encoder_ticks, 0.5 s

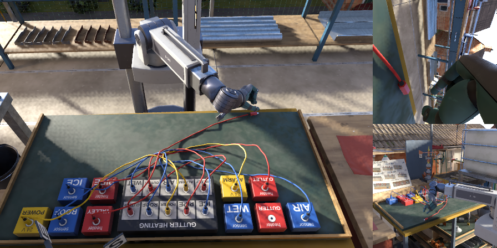R joints -27 93 49 60 -103 -162, 420 393 84, 5 80 -60, -100 3 -4, 8, tips 15 29 122, 15 67 123, 6 36 87, -9 32 78, -18 32 70. Torso joints 575. Base. Camera 1141 66 849, -64 4 -77, 7 100 0
1744,3103,49,2726,872,202,8,15,29,122,15,67,123,6,36,87,-9,32,78,-18,32,70,575,0,0,2048

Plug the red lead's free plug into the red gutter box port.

1743,3101,49,2723,872,201,8,15,28,122,15,67,123,6,36,87,-9,31,77,-18,33,71,575,0,0,2048
